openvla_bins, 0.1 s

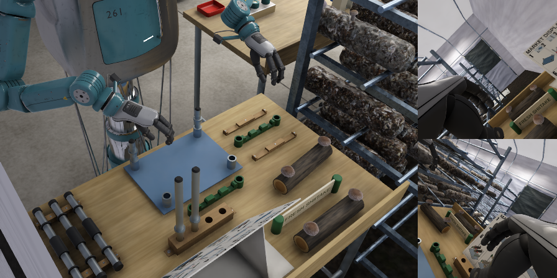R -129 -4 1147, 36 63 69, 85 9 -52, 42, tips 15 18 124, 24 75 125, 7 75 125. L 177 -175 1279, 26 89 37, -57 -17 81, 36, tips 15 -21 124, 24 -72 125, 6 -72 125. Base. Camera 1066, 3 -71 -70

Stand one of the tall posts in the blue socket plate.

126 133 119 137 143 141 111 128 128 128 128 128 128 128 128 128 128 128 128 128 128 128 97 128 128 128 128 128 128 128 128 128 128 128 128
